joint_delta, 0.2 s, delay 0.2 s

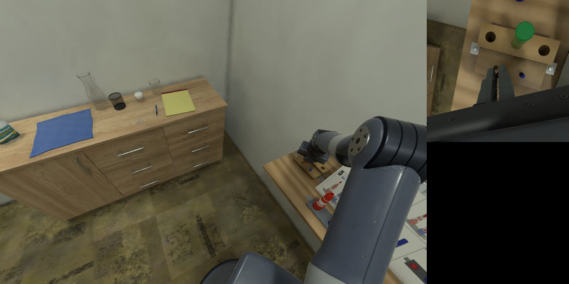R joints -13 54 74 -7 32 -163, 651 118 61, 35 1 -94, 2 -100 0, 6. Torso joints 549. Base. Camera 6 200 732, 54 38 -75, 58 -81 0

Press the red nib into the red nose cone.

R521362653483489533494 B500500500
